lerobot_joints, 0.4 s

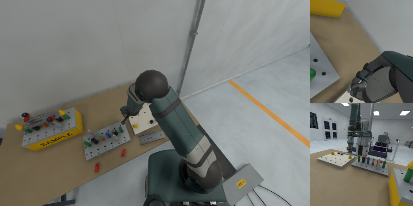R joints -44 44 114 -15 -1, 443 389 134, 1 0 -100, 72 70 0, 5, tips 16 35 124, 24 56 126, 7 55 125. Torso joints 775. Base. Head 0 54. Camera 13 173 898, 59 0 -81, 0 -100 0
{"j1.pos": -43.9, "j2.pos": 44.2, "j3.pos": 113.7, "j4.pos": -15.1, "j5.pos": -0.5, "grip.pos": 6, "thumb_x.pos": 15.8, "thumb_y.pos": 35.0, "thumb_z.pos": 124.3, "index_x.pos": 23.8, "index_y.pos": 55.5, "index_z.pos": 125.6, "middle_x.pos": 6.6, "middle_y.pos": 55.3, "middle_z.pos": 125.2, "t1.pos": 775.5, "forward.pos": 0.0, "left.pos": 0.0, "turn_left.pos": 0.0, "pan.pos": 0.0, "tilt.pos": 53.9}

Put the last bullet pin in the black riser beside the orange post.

{"j1.pos": -54.0, "j2.pos": 44.1, "j3.pos": 108.9, "j4.pos": -10.2, "j5.pos": -0.1, "grip.pos": 0, "thumb_x.pos": 17.6, "thumb_y.pos": 47.3, "thumb_z.pos": 120.6, "index_x.pos": 22.1, "index_y.pos": 48.1, "index_z.pos": 123.1, "middle_x.pos": 6.2, "middle_y.pos": 49.3, "middle_z.pos": 122.2, "t1.pos": 775.5, "forward.pos": 0.0, "left.pos": 0.0, "turn_left.pos": 0.0, "pan.pos": 0.0, "tilt.pos": 53.9}
